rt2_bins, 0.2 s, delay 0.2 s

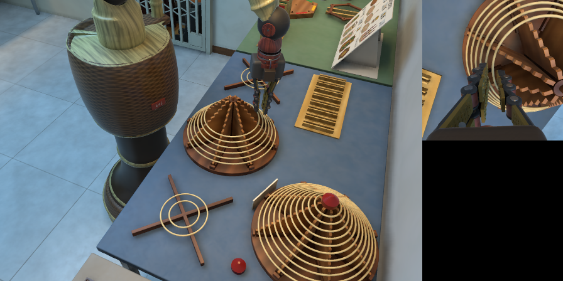R 519 187 151, 0 -1 -100, -64 -77 1, 13. Base. Camera 987 -455 825, -50 46 -73, 67 74 0

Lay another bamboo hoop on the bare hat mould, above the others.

0 116 153 133 127 128 119 230 128 128 128
